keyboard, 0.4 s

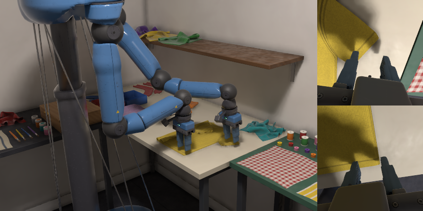R 78 727 1453, 0 100 0, 58 0 -81, 40. L 297 721 1504, 10 99 5, 57 -2 -82, 42. Base. Camera 766, -2 34 94, 100 5 0

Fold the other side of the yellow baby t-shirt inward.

R> d12 f15 s6 L> d14 f21 w17 k3 q1 j5
